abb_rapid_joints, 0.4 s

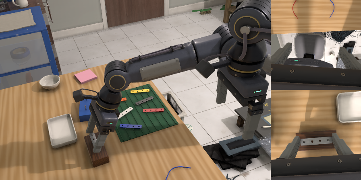R joints -3 62 -21 38 7 55 162, 761 -260 62, 43 6 -90, 15 -99 0, 74. L joints -41 39 3 64 -17 92 45, 442 -60 253, 0 0 -100, 0 -100 0, 110. Torso joints 440. Camera 733 352 686, -14 -79 -60, -97 22 -6
T_ROB_R: MoveAbsJ [-3.2,62.4,-21.4,37.6,6.8,54.7,161.5], vmax, fine, tool0;
T_ROB_R: g_MoveTo 74.2;
T_ROB_L: MoveAbsJ [-40.8,38.6,3.5,63.6,-16.6,92.1,45.3], vmax, fine, tool0;
T_ROB_L: g_MoveTo 110.0;
Set_torso [439.8];

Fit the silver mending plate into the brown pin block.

T_ROB_R: MoveAbsJ [-3.0,63.0,-21.3,38.4,7.0,53.3,161.3], vmax, fine, tool0;
T_ROB_R: g_MoveTo 64.5;
